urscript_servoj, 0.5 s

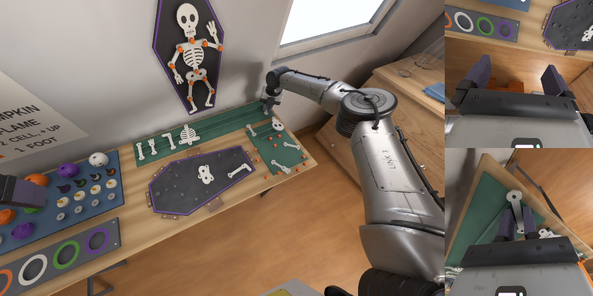R joints 90 38 -114 51 102 -69 47, 674 -419 27, 6 -4 -100, -57 -82 0, 18. L joints 112 68 -82 124 114 -108 65, 372 319 319, 0 0 -100, 9 -100 0, 94. Torso joints 232. Camera 222 -21 584, 46 -16 -87, -32 -95 0
servoj([1.5663, 0.6607, -1.9869, 0.8978, 1.7826, -1.1960, 0.8136]) # right
rq_move(205) # right
servoj([1.9509, 1.1853, -1.4242, 2.1584, 1.9817, -1.8927, 1.1428]) # left
rq_move(0) # left
set_torso([0.232])

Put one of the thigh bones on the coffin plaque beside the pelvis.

servoj([1.5788, 0.6667, -1.9849, 0.9145, 1.7804, -1.2085, 0.8139]) # right
rq_move(255) # right
